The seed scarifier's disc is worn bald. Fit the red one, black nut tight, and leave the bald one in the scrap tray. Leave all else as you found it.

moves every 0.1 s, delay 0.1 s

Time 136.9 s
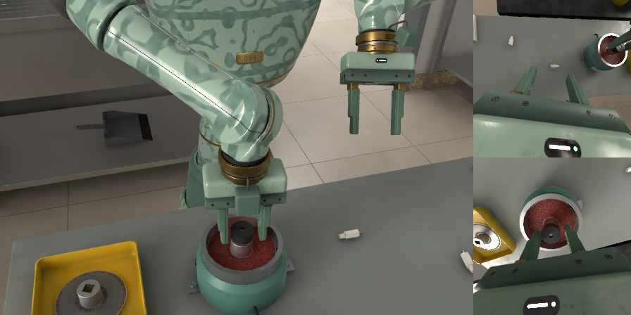C538 R502633371500600500599500512034e445551408 L557613409500582443400500500058e620551473

R501500501500500499490
R501500501500504499490
R501500501500511499490
R501500501500525499500
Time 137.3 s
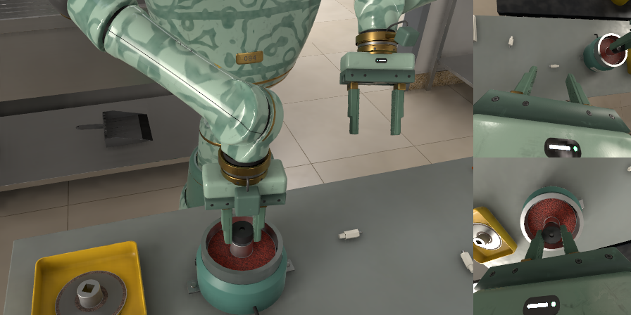C538 R502633371500600500600500509032e445551408 L557613409500582443400500500058e620551473

R501501501500541499500
R502501501500553499500
R502500501500557499500
R503500501500557499500
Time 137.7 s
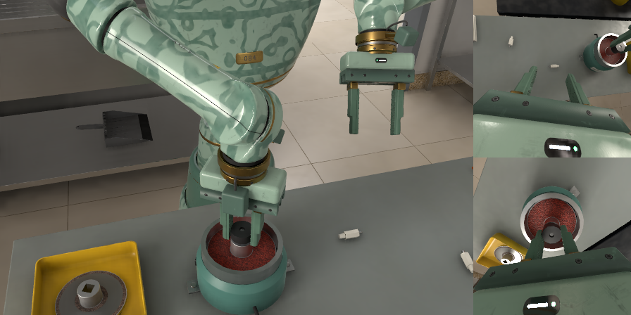C538 R501633371500600500587500450032e445552408 L557613409500582443400500500058e620551473

R503500501499557499500
R503500500499557499500e497509501
R504500500499557500500
R504500499499557500500
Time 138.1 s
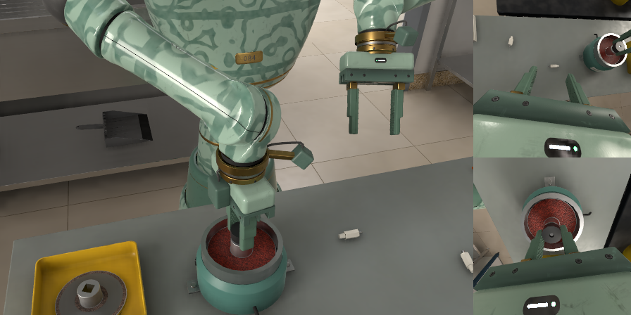C538 R501633372500600501522501402032e444555409 L557613409500582443400500500058e620551473

R504500499499557500500
R504500498499557500500
R504500498499557500500
R504500497499558500500
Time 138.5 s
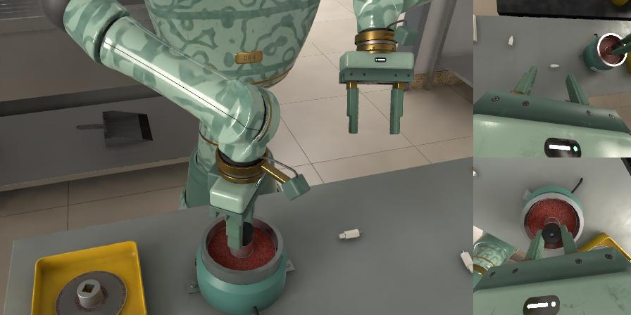C538 R501633372501600501444501417032e443557409 L557613410500582442400500500058e620551473

R503500497499558500500
R503500497499557501500
R503500496499557501500
R502500496499558501500
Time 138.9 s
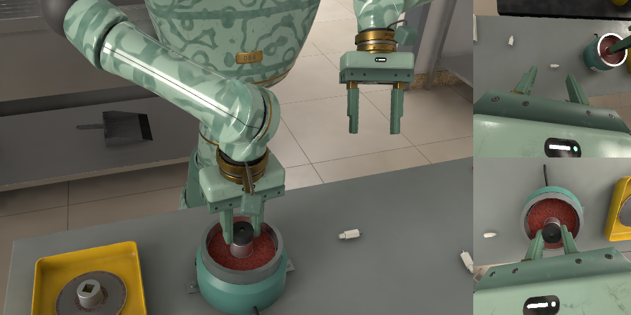C538 R501633372501600501401501485032e442560410 L557613410500582442400500500058e620551473

R502500496499557501500
R501500496500557501500
R501500496500557501500
R501500497500557501500e502512504
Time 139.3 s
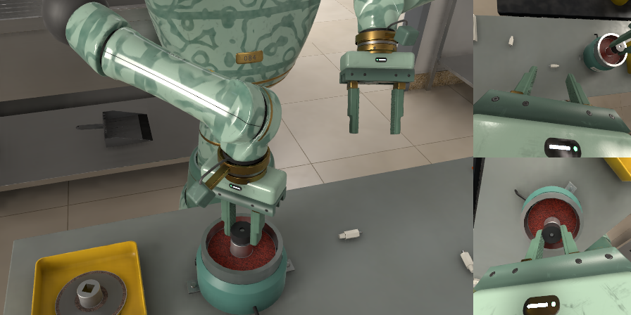C538 R502633372501600500422501563032e442563410 L557613410500582442400500500058e620551473

R500500497500557501500
R500500497500558501500
R500500498500558501500
R500500498500546501500
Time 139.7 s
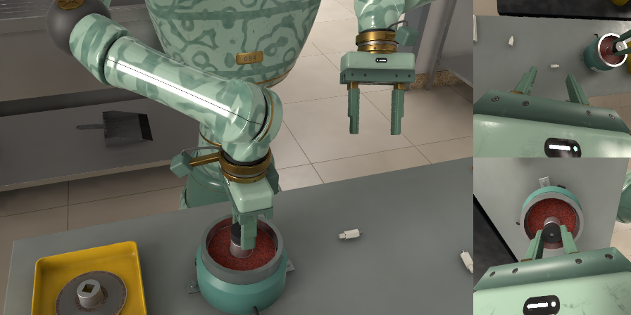C538 R502633372501600500492500600032e442567412 L557613410500582442400500500058e620552473

R500500499500525500500
R500500499500510500500
hold
hold
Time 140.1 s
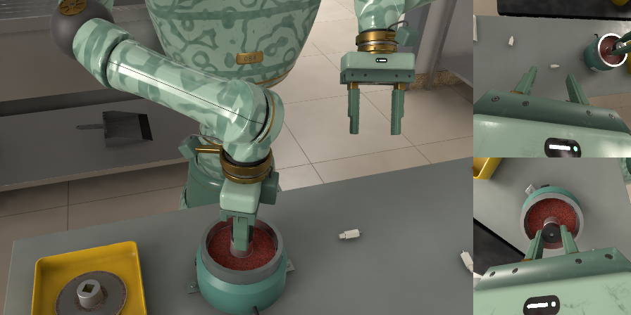C538 R502633372500600500520500598032e443568412 L557613409500582442400500500058e620552473

R499500499500504500527
hold
hold
hold
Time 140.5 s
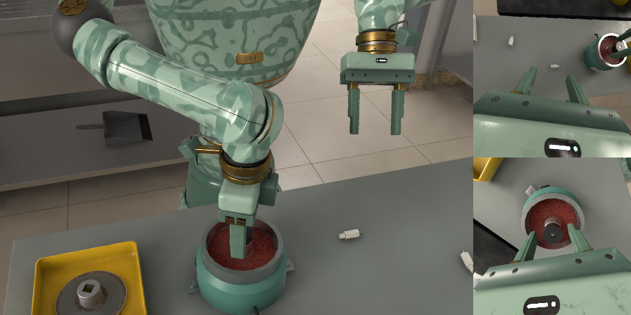C538 R502634371500600500522500597059e443568412 L557613409500582443400500500058e620552473

R500495501
R500487501
R500477501
R499468503
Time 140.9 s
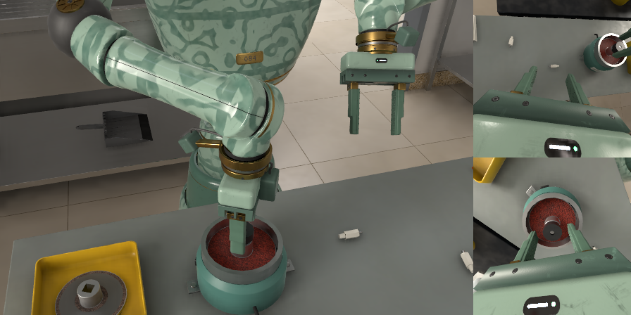C538 R502628371500600500523500597059e441566411 L557613409500582443400500500058e620552473

R496466508497500498500
R492469514493500496500
R488476520489500494540
R487482524486500492540
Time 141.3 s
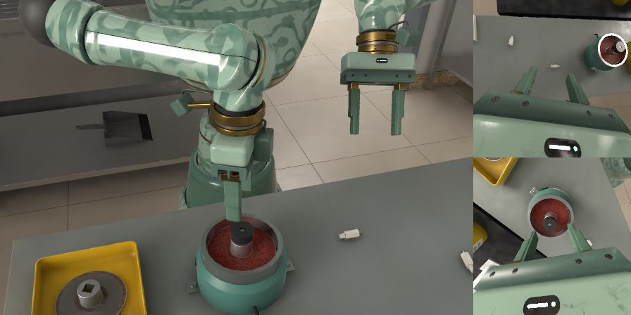C538 R499616377505599490523509597077e429562411 L557613409500582443400500500058e620552473

R487485526485500491533
R487486527486500492500
R488486524487500493500
R490489520489500494500
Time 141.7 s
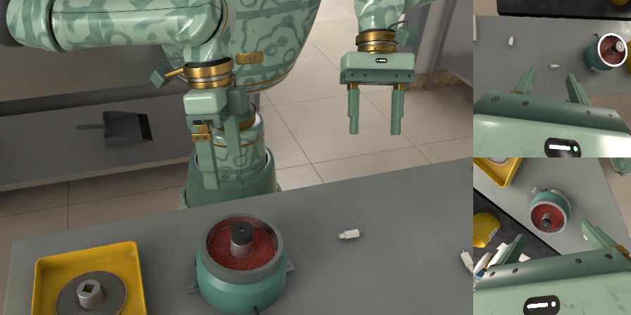C538 R493610387517594469526526593110e413564416 L557613409500582443400500500058e620552473

R493493514493500495500
R497496507
hold
hold
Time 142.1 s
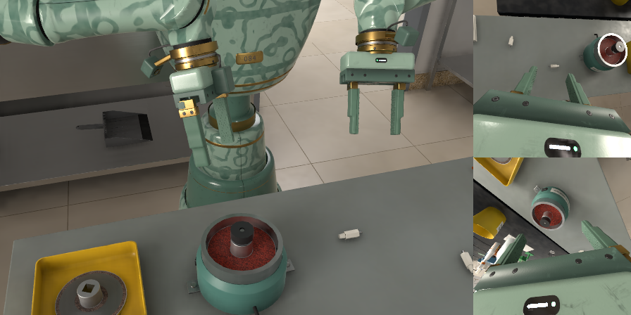C538 R492608391521590463527531591110e408564418 L557613409500582443400500500058e620552473

hold
hold
hold
R500500500
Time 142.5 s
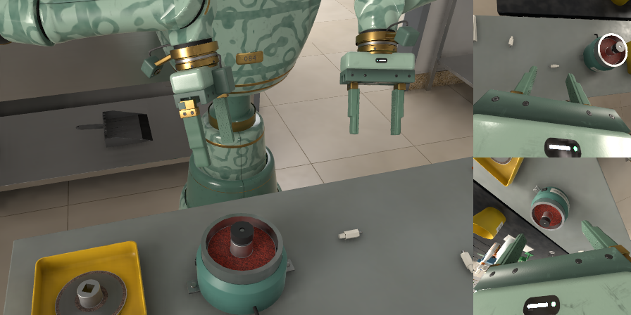C538 R492608391521591463527531591110e408564418 L557613409500582443400500500058e620552473

hold
hold
hold
hold
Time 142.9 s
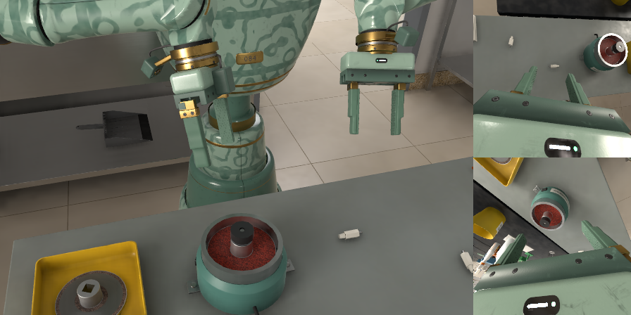C538 R492608391521591463527531591110e408564418 L557613409500582443400500500058e620552473

done
